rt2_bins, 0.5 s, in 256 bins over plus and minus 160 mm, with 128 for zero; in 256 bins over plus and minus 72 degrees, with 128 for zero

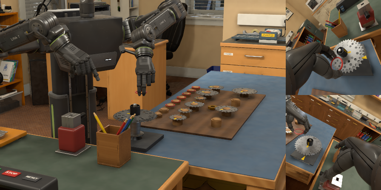R 545 -316 248, -11 27 -96, 92 39 0, 60, tips 13 -10 103, 13 89 104, 5 36 62, -8 34 55, -18 33 50. L 559 -101 170, -1 1 -100, -82 58 1, 38, tips 13 -13 105, 20 -64 106, 5 -64 106, -8 -34 54, -18 -33 49. Base. Camera 1747 -1022 557, -76 59 -26, 62 79 -1

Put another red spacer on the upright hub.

0 128 128 128 128 128 128 65 128 128 128 128 128 128 128 128 128 128 128 128 128 128 128 144 102 108 128 128 138 142 128 128 128 128 128 128 128 128 128 128 128 128 128 128 128 128 128 128
